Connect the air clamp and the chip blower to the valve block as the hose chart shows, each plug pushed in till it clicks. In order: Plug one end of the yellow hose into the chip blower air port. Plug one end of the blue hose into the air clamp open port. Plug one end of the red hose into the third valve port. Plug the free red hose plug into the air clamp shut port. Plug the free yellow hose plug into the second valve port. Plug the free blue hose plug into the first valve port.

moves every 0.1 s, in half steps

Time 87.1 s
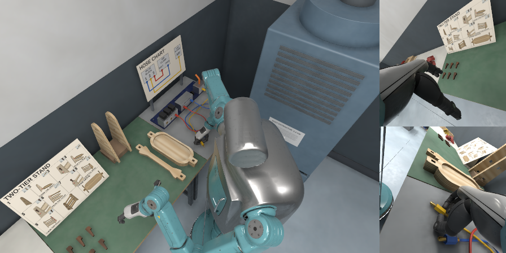C552 R515825473502600495409500458006t518532606i518563608m506544574e526708497 L442753332500600500599500515096t515512623i521394624m504394625e503748290

Ri501495500
Rt500501500
Rt500497500i500499500
Rt501506496i501494496m500500499
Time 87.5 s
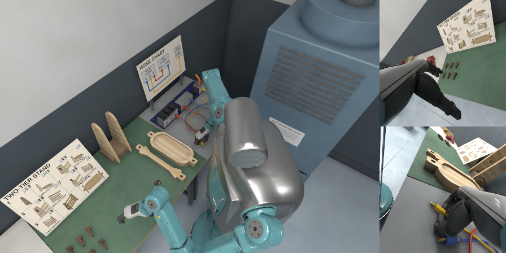C552 R515825473502600495409500458006t518531606i518560608m506544574e526708497 L442753332500600500599500515096t515512623i521394624m504394625e503748290

Rt502515492i503487492m500500497
Rt503521488i504482488
Rt502518490i502484491m500500497
Rt503520489i501483491m500500497
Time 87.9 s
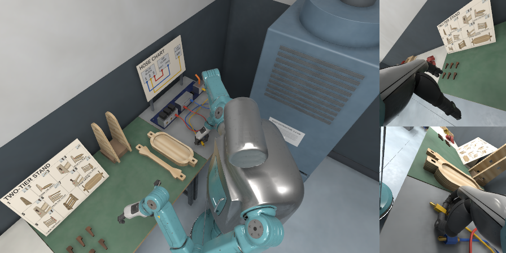C552 R515825473502600496409500458001t518535605i519557605m507544571e526708497 L443753332500600500599500515096t515512623i521394624m504394625e503748290

Rm500500497
Rm500500497
R500500500m500500497
hold
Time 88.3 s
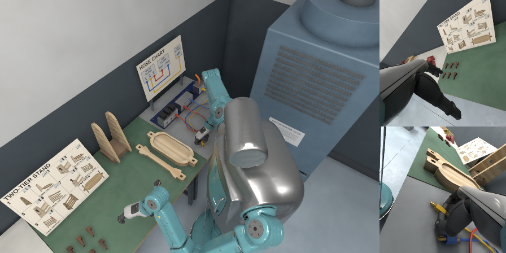C552 R515825473502600495409500458000t518535606i519557606m507544567e526708497 L443753332500600500599500515096t515512623i521394624m504394625e503748290

Rt503520487m500500497
R500496500
R500488500
R500476500m500501498
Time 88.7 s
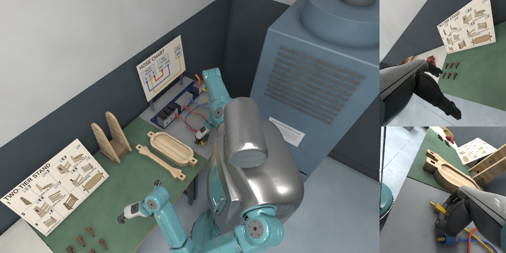C552 R515823473502600496409500458000t518535606i519557606m507544564e526707497 L442753332500600500599500515096t515512623i521394624m504394625e503748290

R498466500500502500500
R493460506500508498500
R486458511501518496500e521454504 Le500500500
R476462520503530493500
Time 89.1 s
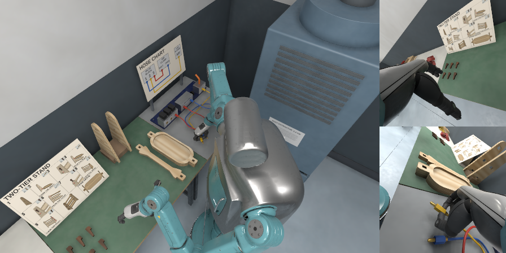C552 R513815475504600496406502466001t518535606i519557606m507545563e531698499 L443753332500600500599500515096t515512623i521394624m504394625e503748290

R467468528502540489500
R458472534501548487500
R457474538501554487500
R457474538501556485500
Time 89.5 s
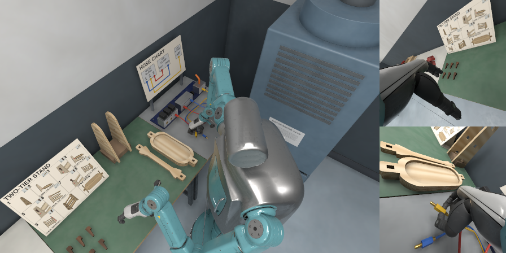C552 R505810482511599494401511501001t518535606i519557606m507545563e534691499 L443753332500600500599500515096t515512623i521394624m504394625e503748290

R457474538499556486500
R457474538499556486500
R458476540497556486500
R459476540495556487500
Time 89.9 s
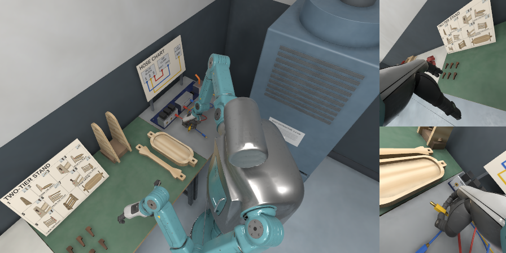C552 R496804490518597486410522538001t518535606i519557606m507545563e533685498 L443753332500600500599500515096t515512623i521394624m504394625e503748290

R459476540494558489500
R466480532496558493500
R473486526499556496500
R485494518502556502500
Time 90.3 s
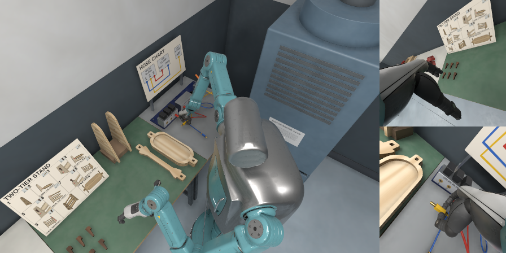C552 R490801496515596477434527570001t518535606i519557606m507545563e528682497 L442753332500600500599500515096t515512623i521394624m504394625e503748290

R494500511508556507500
R501504506512556508500
R505508503516554507500
R506510501518554506500
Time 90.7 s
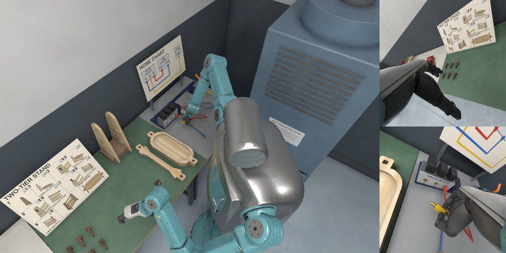C552 R489802497501598482465517592001t518535606i519557606m507545563e529686497 L443753332500600500599500515096t515512623i521394624m504394625e503748290

R504510499517554504500
R504508499519556502500
R504508499519556502500
R502510500518554500500
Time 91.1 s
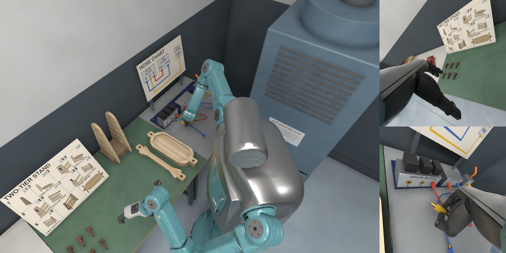C552 R490804497494600496504504600001t518535606i519558606m507545563e526695498 L443753332500600500599500515096t515512623i521394624m504394625e503748290

R500512502518554498500
R497514503515556495500
R495518505513554495500
R489520506509548496500
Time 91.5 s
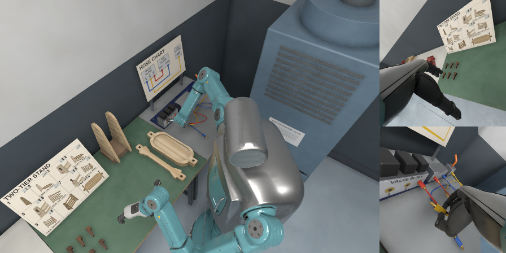C552 R490807499498600508542494591001t518535606i519557606m507545563e522706496 L442753332500600500599500515096t515512623i521394624m504394625e503748290

R487520507505542497500
R489516506502530498500
R493510506502520500500
R497506503
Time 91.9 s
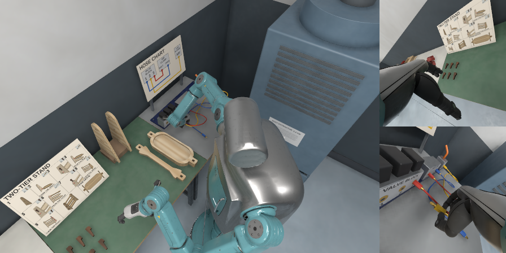C552 R488810500501599510559492580001t518535606i519557606m507545563e518713494 L442753332500600500599500515096t515512623i521394624m504394625e503748290

hold
hold
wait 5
R498500502
R493500506500502500500
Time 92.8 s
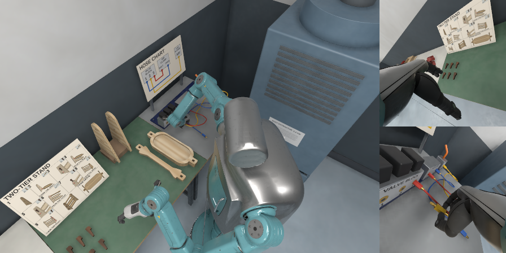C552 R488810500501599510559491580001t518535606i519558606m507545563e518714494 L443753332500600500599500515096t515512623i521394624m504394625e503748290

R484502512
R470504521500504500500
R459508529502506502500t503520486i503483491
R455516530502506502500
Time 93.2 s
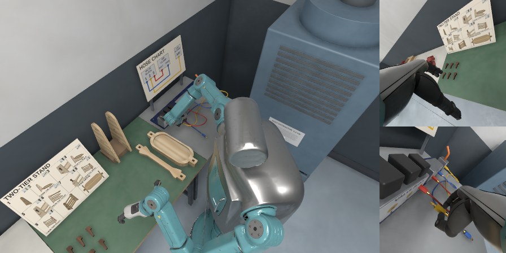C552 R482811504501599511562491578001t518535606i519558607m507545563e516716493 L443753332500600500599500515096t515512623i521394624m504394625e503748290

R459524529500504502500
R466526524500502502500
R475522518i503482489
R484514512
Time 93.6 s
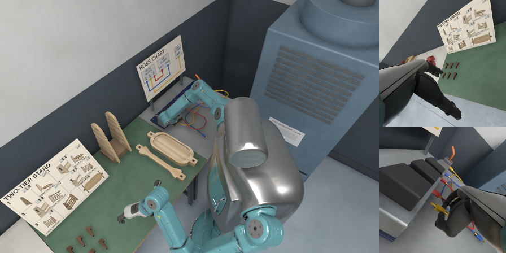C552 R475816509500599511563491577000t518536606i519558607m507545563e512723489 L442753332500600500599500515096t515512623i521394624m504394625e503748290

R491506506
hold
hold
hold
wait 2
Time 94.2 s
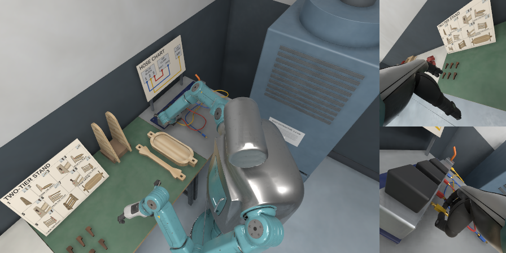C552 R474817510500599511563491577000t518536606i518558607m507545563e512724489 L442753332500600500599500515096t515512623i521394624m504394625e503748290

R502500500
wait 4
R498498502
R495498505
R493500506
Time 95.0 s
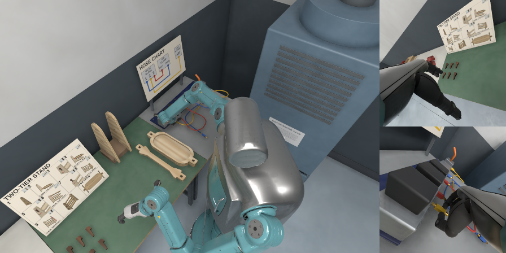C552 R473816511500599511563491577000t518536606i518558607m507545563e512724489 L443753332500600500599500515096t515512623i521394624m504394625e503748290

R493500504
R493500504
R495500505
R495500505
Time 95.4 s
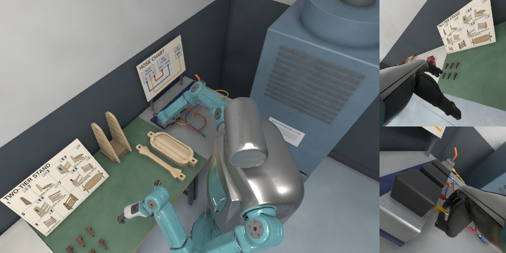C552 R472817511500599511563491577001t517536606i518558607m507545563e511724488 L443753332500600500599500515096t515512623i521394624m504394625e503748290

R495500505
hold
hold
hold
R493498506
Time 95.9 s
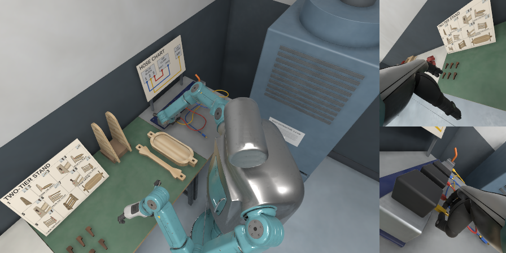C552 R472817512500599511563491577000t517536606i518558607m507545563e511725488 L443753332500600500599500515096t515512623i521394624m504394625e503748290

R489498506
R485500507
R484500510
R483500508
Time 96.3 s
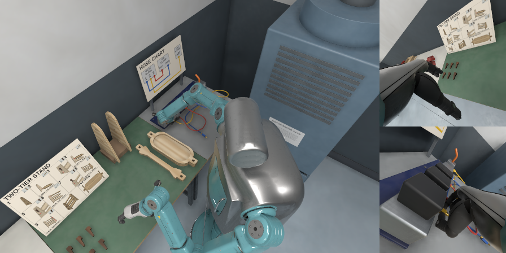C552 R470817513500599511563491577000t516536605i518558607m507545563e510726487 L443752332500600500599500515096t515512623i521394624m504394625e503748290

R481498508
R479500509
R479500509
R477498509t504518488i504481487
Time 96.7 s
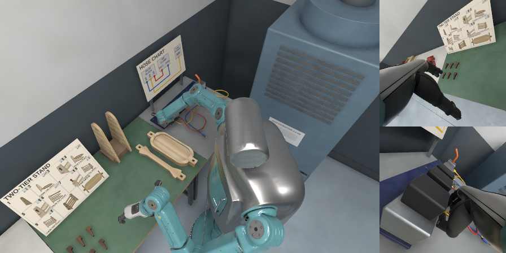C552 R469817513500599511563491577000t516537605i518558607m507545563e509727486 L443752332500600500599500515096t515512623i521394624m504394625e503748290

R477498509
R481500506
R481498506
hold
hold
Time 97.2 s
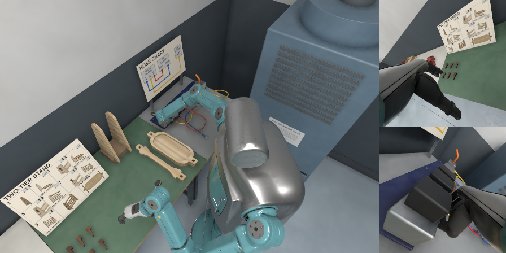C552 R469817513500599511564491577000t514537605i519558607m507545563e508727486 L443752332500600500599500515096t515512623i521394624m504394625e503748290

R488498503
R494498501
R500498500
R504498499
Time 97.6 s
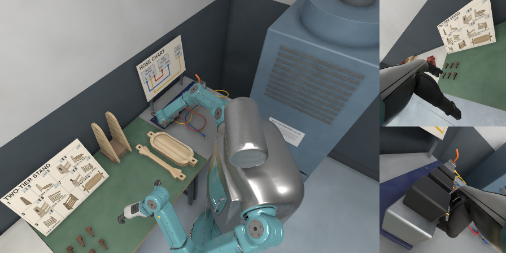C552 R469817513500599511563491577000t516536605i519558607m507545563e509726487 L443753332500600500599500515096t515512623i521394624m504394625e503748290

R504498499
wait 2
R500498500t503514492i503485491
Rt501505498i501494498
R500498500t500499500i501500500
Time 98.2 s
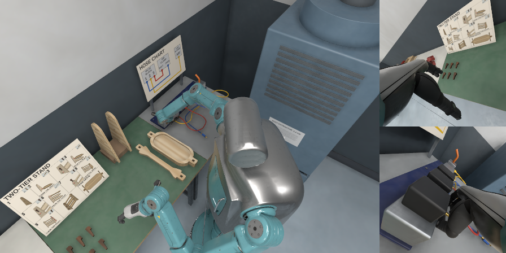C552 R469817513500599511563491577002t516535606i519558608m507545563e510726487 L442753332500600500599500515096t515512623i521394624m504394625e503748290

R500498500i500501500
R500498500t500499499i500502499
Rt500498499
Rt500495499i499505499m500500502
Rt501493502i499507500m500499506
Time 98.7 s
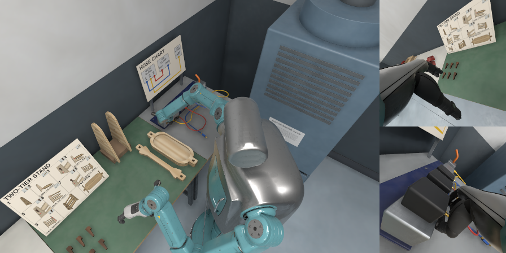C552 R469816513500599511563491577006t516532605i519562607m507545563e510726487 L443753332500600500599500515096t515512623i521394624m504394625e503748290

Rt501495501i499505500
Rt501498501i499503501m500500506
Ri499502501m500500506
Ri499502501
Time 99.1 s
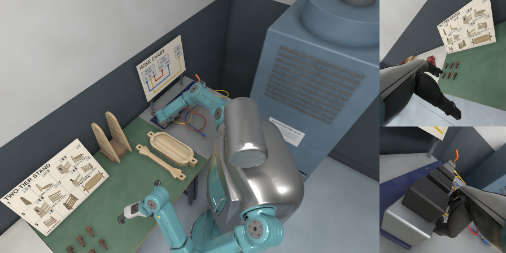C552 R469816513500599511563491577012t517527606i518565607m507544571e510726487 L442753332500600500599500515096t515512623i521394624m504394625e503748290

Re512514499
Re520524498
Rm500500501e523530495
Ri499502501e523530493
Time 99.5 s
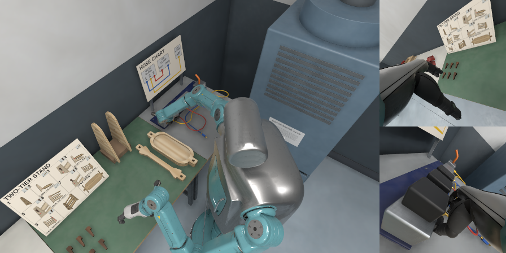C552 R469816513500599511563491577013t517527606i517566607m507544574e513730487 L442753332500600500599500515096t515512623i521394624m504394625e503748290

Re522534489
R498502500e522536487
Re523538483
Re522540481
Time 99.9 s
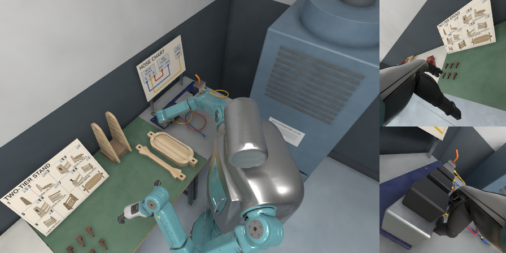C552 R469816513500599511563491577013t517527606i517567608m507544574e517737484 L443753332500600500599500515096t515512623i521394624m504394625e503748290

R500500502e522540477
Re519542473
Re518544469
Ri500501500e515544464
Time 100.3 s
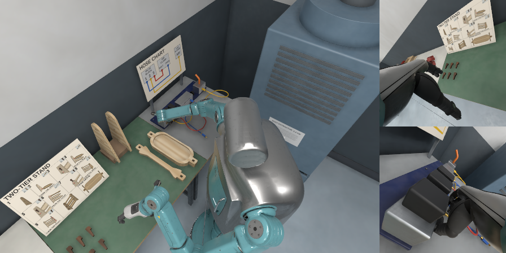C552 R469816513500599511563491577013t517527606i517567608m507544574e521746479 L443753332500600500599500515096t515512623i521394624m504394625e503748290

Re510544461
Re507542458
Re502540454
Re498538451
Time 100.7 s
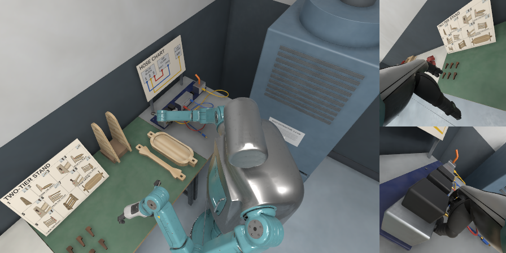C552 R469816513500599511563491577013t517527606i517566608m507544574e522754470 L442753332500600500599500515096t515512623i521394624m504394625e503748290

Re497528460
hold
hold
R502494498500500502500i499501500
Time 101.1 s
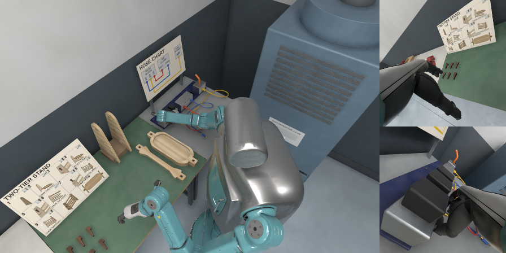C552 R469816513500599511563491577013t517527606i517566608m507544574e522758465 L442753332500600500599500515096t515512623i521394624m504394625e503748290

R507484492501498504500
R515468486501496504500
R523454483500490502500i500499500
R527450482500480500500
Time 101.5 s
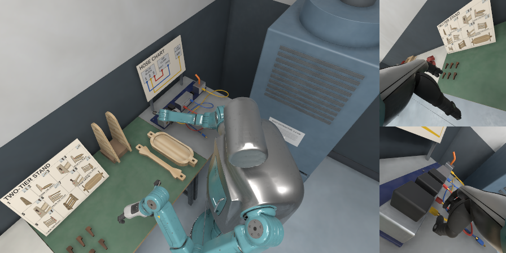C552 R472810511498599512561492579013t517527606i517567608m507544574e529758466 L442753332500600500599500515096t515512623i521394624m504394625e503748290

R529456483498468498500
R531470483498456498500
R530482485498448498500
R528488488498444500500
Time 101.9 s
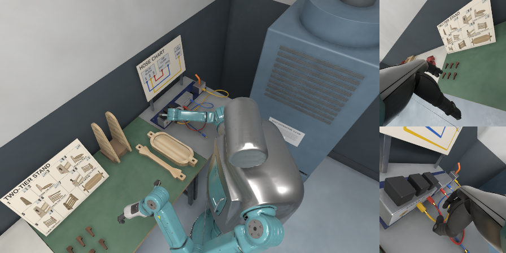C552 R479803507495599510535492593013t517527606i517566608m507544574e545756470 L443753332500600500599500515096t515512623i521394624m504394625e503748290

R526490488498442500500
R526492488498440500500e586454520
R528492488498442500500e582446521
R528490488500442500500
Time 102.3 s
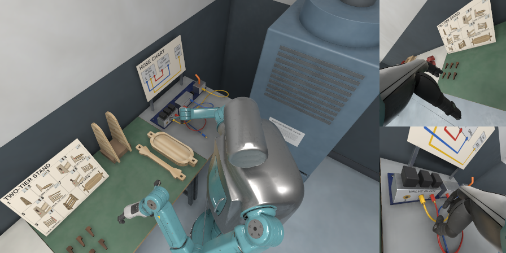C552 R484801505492599506494493600013t517527606i517566608m507544574e563747475 L443753332500600500599500515096t515512623i521394624m504394625e503748290

R528492488500442498500
R526492488498442498500e568446502
R526492488498442498500e566462484
R526490488498442500500e562474472
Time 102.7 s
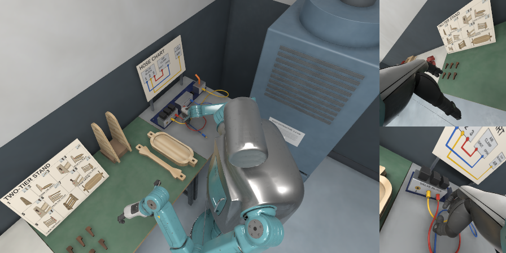C552 R489799502492600502453494588013t517527606i517566608m507544574e577737475 L442752332500600500599500515096t515512623i521394624m504394625e503748290

R528492488498442500500e554474474
R526496488500442500500e544468484
R526502488500440498500e531460499
R527506490500440498500e521452512
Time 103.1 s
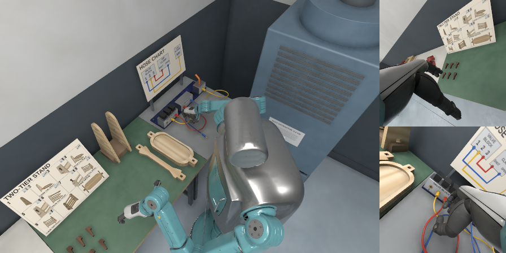C552 R495798499493600498421496561013t517527606i517566608m507544574e586730472 L443753332500600500599500515096t515512623i521394624m504394625e503748290

R527510490500442498500e513458514
R527514490500442498500e508476507
R526516488500442498500e502492502
R524514489500440500500e501506496
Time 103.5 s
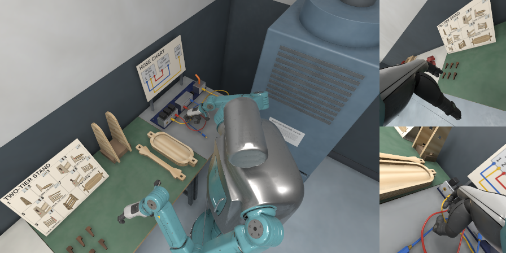C552 R501801497496600495403497524013t517527606i517566608m507544574e588724473 L443752332500600500599500515096t515512623i521394624m504394625e503748290

R524514487500440500500e497528486
R524514487500440498500e491550477
R524514487502440498500e484560475
R526516486502440498500e477558478
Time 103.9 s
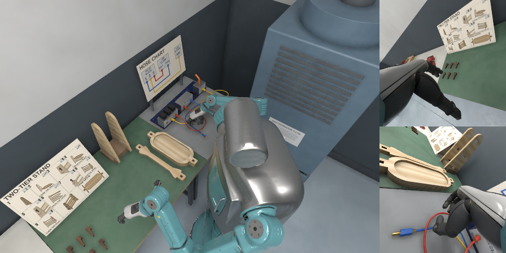C552 R506804495499600495402498482013t517527606i517566608m507544574e587733469 L443753332500600500599500515096t515512623i521394624m504394625e503748290

R526516486502440498500e473548488
R526516486502440498500e472526504
R526514486502442498500
R522514489502448498500
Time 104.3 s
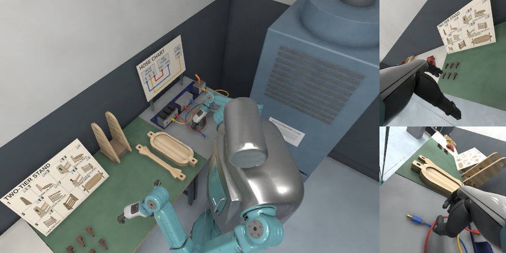C552 R512807492501600496418499443013t517527606i517566608m507544574e582739469 L442752332500600500599500515096t515512623i521394624m504394625e503748290

R519512492502456498500
R513508493500468498500
R509504496500480498500
R504502499500490500500
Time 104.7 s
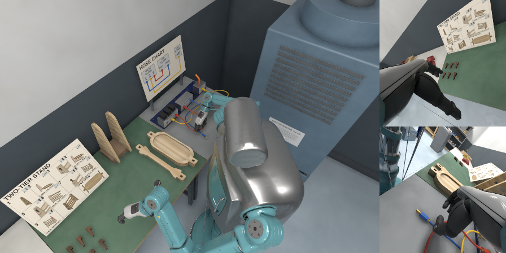C552 R515809490503600497434499425013t517527606i517566608m507544574e579738473 L442753332500600500599500515096t515512623i521394624m504394625e503748290

hold
hold
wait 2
R504508499500504500500
R506520499500506498500
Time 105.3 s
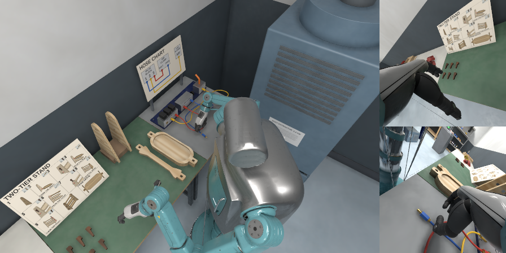C552 R515809490503600497435499424013t517527606i517566608m507544574e579738472 L442753332500600500599500515096t515512623i521394624m504394625e503748290

R509538496502510498500
R512548497502512500500
R512552497500512500500
R508548498500508500500
